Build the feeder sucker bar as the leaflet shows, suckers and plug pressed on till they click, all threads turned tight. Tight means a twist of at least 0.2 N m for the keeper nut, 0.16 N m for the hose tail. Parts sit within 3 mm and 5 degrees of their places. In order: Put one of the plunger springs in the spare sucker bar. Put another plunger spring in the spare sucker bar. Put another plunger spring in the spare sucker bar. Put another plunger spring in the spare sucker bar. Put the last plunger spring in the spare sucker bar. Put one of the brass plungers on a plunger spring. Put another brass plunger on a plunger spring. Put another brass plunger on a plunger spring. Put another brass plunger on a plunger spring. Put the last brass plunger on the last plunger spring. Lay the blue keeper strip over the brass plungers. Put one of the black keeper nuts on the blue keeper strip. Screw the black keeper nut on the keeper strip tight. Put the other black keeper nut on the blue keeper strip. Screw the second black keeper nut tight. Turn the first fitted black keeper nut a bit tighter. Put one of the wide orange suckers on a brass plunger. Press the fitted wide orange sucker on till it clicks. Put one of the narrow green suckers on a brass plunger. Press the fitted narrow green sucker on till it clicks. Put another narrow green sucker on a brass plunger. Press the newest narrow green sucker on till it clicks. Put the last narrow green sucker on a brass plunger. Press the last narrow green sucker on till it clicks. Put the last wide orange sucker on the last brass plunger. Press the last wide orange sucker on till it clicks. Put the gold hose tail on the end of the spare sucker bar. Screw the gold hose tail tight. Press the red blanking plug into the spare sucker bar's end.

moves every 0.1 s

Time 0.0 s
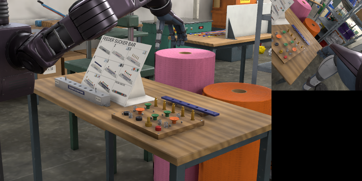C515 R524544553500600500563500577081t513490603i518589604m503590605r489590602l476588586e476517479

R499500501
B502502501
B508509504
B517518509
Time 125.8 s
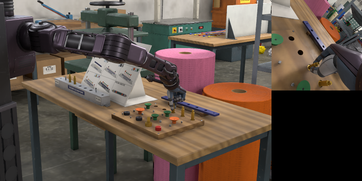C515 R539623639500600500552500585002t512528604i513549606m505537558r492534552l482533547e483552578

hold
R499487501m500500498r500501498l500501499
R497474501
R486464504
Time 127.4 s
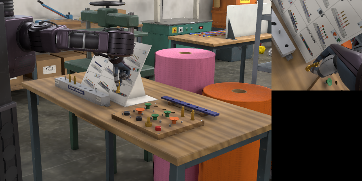C515 R479605668493599487551515585002t512528604i513549606m505537556r492534550l482534546e487549586

R458498545496499503500
R459498547496500503500e512486572
R461498547497500503500e505486571
R462496548497499502500e497486572
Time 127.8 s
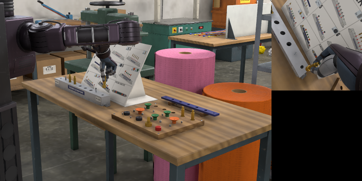C515 R464604686489598482549521584002t512528604i513549606m505537556r492534550l482534546e492544614

R461497548497499502500e491485570
R461497548497500502500e483482570
R461497548497500502500t502506499r500501499l500500499e477479565
R461497548498499502500e473485560
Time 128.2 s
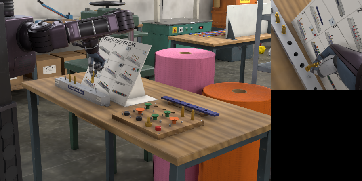C515 R450604703487596477549526583002t512528604i513549606m505537556r492535550l482534545e486537643

R462498547498499501500e471493554
R463504545499500501500e469501550
R465512541
R475520528
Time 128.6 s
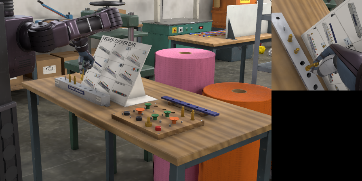C515 R434606723486596475548529583002t513528605i513549606m505537556r492535549l482534545e473536664

R487522514
R496516504
hold
hold
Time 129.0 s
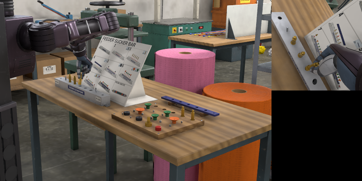C515 R432612726486596475548529583002t513528605i513549606m505537556r492535549l482534545e470541668

R499500499
hold
hold
Rt500506498
R499499499
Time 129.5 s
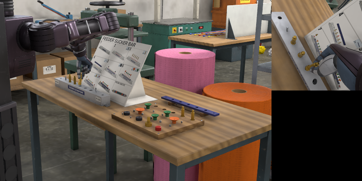C515 R432612725486596475548529583002t513528605i513549606m505537556r492535549l482534545e470541668

R499499498
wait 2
R499499500
hold
R499501500
R499503499
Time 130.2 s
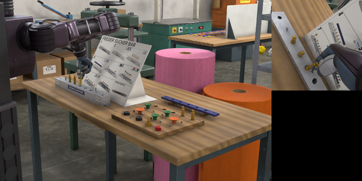C515 R433612725486596475548529583002t513528604i513549606m505537556r492535549l482534545e470541668

R499504498
R499503499
R500501502
R501500504
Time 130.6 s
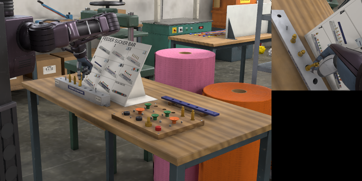C515 R433613725486596475548529583002t513528604i513549606m505537556r492535549l482534545e470542668

R500500502504500498500
R497501496510500494500
R495501491516500490500
R493502490518500489500
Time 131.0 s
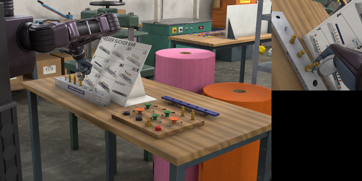C515 R433614725491598483549519585002t513528604i513549606m505537556r492535549l482534545e471542667

R493504492515500492500
R495505496e498505502
R498505499e498501502
hold
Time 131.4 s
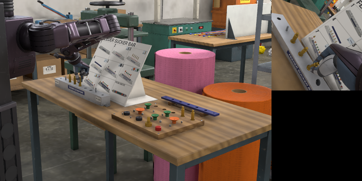C515 R432616723499600500550500587002t513528604i513549606m505537556r492535549l482534545e471544667

hold
R499500499
hold
R499500499500500499500t500505499i501495498
